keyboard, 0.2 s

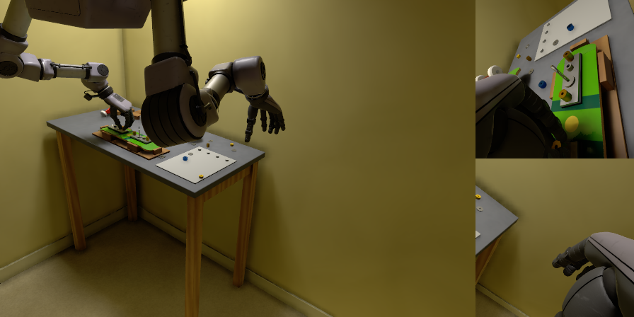R 91 343 916, 0 100 0, 57 0 82, 96, tips 15 -12 123, 26 105 124, 5 106 125, -16 106 122, -40 102 103. L -445 501 1294, 1 99 12, -100 0 8, 6, tips 16 -36 123, 21 -56 125, 5 -57 125, -12 -41 57, -27 -38 52. Base. Camera 1348, 4 43 90, 100 -8 0

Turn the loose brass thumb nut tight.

L> f1 q13 thumb 1 3 1 index 0 -1 0 middle 0 -2 1 ring 0 1 1 little 0 1 1
